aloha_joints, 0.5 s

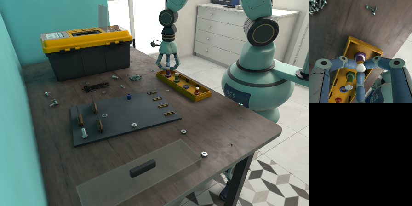R joints 44 17 126 12 31 134, 245 -270 48, -3 -1 -100, -99 13 3, 19, tips 0 -18 132, 16 8 132, -15 8 131. Torso joints 161. Base. Camera 835 505 453, -46 -71 -53, -83 55 -1
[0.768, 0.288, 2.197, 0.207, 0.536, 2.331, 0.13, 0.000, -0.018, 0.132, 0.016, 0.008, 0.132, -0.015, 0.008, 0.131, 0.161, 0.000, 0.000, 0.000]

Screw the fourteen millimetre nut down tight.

[0.769, 0.283, 2.197, 0.205, 0.541, 2.334, 0.19, 0.000, -0.022, 0.132, 0.019, 0.010, 0.132, -0.018, 0.010, 0.131, 0.161, 0.000, 0.000, 0.000]
